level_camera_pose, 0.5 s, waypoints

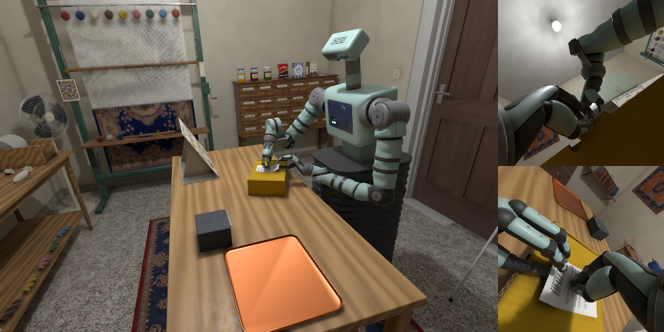R 63 484 1124, -1 100 -1, -50 -1 -86, 0, tips 10 35 102, 19 39 104, 3 41 104. L 118 469 1115, -97 22 12, 23 97 11, 14, tips 12 -25 104, 17 -51 105, 4 -51 105. Base. Camera 576, -2 39 92, 100 6 0
R516621531499600499450499414000t500500500i500500500m500500500 L529617529403522512523597511014t500500500i500500500m500500500 B500500500

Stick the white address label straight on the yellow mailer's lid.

R519623531500600500450500413000t501501500i501502501m499501501 L536616528403521512523597511015t500501500
